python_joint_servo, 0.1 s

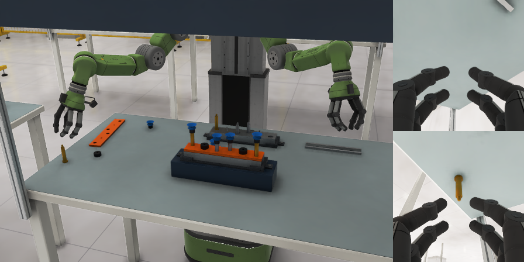R joints 23 20 25 60 150 91 69, 647 -455 117, 40 -23 -89, 49 87 0, 30, tips 18 -23 146, 18 23 147, -18 23 147, -18 -23 147. L joints 45 -27 65 75 152 107 42, 421 500 153, 37 22 -91, -50 87 0, 25, tips 18 21 147, 18 -20 147, -18 -21 147, -18 21 147. Torso joints 819. Base. Camera 1749 444 726, -85 -31 -42, -32 95 -3
right.servo_j([0.408, 0.341, 0.436, 1.040, 2.618, 1.594, 1.205])
right.gripper.move(0.030)
right.move_thumb(0.018, -0.023, 0.146)
right.move_index(0.018, 0.023, 0.147)
right.move_middle(-0.018, 0.023, 0.147)
right.move_ring(-0.018, -0.023, 0.147)
left.servo_j([0.792, -0.474, 1.134, 1.312, 2.655, 1.875, 0.727])
left.gripper.move(0.025)
left.move_thumb(0.018, 0.021, 0.147)
left.move_index(0.018, -0.020, 0.147)
left.move_middle(-0.018, -0.021, 0.147)
left.move_ring(-0.018, 0.021, 0.147)
torso.move(0.819)
base.move(0.000, 0.000, 0.000)

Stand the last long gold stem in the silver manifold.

right.servo_j([0.409, 0.361, 0.411, 1.019, 2.627, 1.552, 1.234])
right.move_index(0.018, 0.024, 0.147)
left.move_index(0.018, -0.021, 0.147)
